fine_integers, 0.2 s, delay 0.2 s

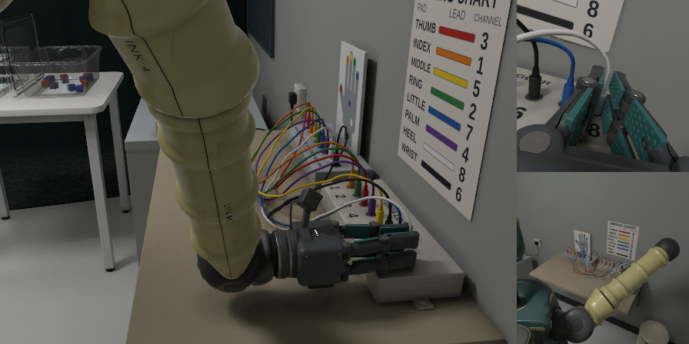R 728 -545 870, 89 -46 0, -46 -89 -1, 10. Base. Camera 242 -920 1219, 52 76 -38, 83 -56 0
72791,-54489,86954,19556,-4800,19663,1019,0,0,0

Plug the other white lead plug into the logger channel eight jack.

72804,-54535,87081,19656,-4827,19607,0,-1,3,1
